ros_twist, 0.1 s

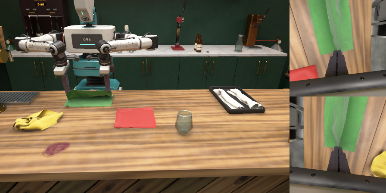R 448 -55 1001, -22 -2 -97, 97 7 -22, 2. L 429 176 1002, -22 -1 -98, -97 -7 22, 2. Base. Camera 1569 420 1463, -91 -2 -40, -3 100 1

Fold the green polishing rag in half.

right_twist: {linear: {x: 0.054, y: 0.001, z: -0.050}, angular: {x: 0.00, y: 0.13, z: 0.00}}
right_gripper: {position: 0.001}
left_twist: {linear: {x: 0.054, y: 0.002, z: -0.049}, angular: {x: 0.00, y: 0.17, z: 0.00}}
left_gripper: {position: 0.001}
cmd_vel: {linear: {x: 0.000, y: 0.000}, angular: {z: 0.00}}
